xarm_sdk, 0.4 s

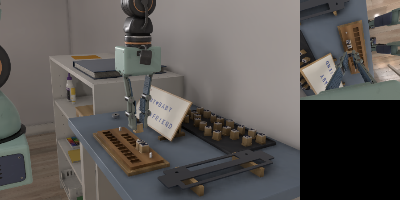R 363 -20 84, -1 0 -100, -100 -3 1, 17. Base. Camera 59 -674 333, 44 86 -26, 89 -46 0
arm.set_servo_cartesian([363.4, -20.5, 83.6, 179.7, 0.1, -88.0])
arm.set_gripper_position(106)
base.move(0.0, 0.0, 0.0)

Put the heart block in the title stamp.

arm.set_servo_cartesian([359.3, -21.9, 53.8, 179.7, -0.1, -90.3])
arm.set_gripper_position(57)
base.move(-0.1, -0.2, 0.0)
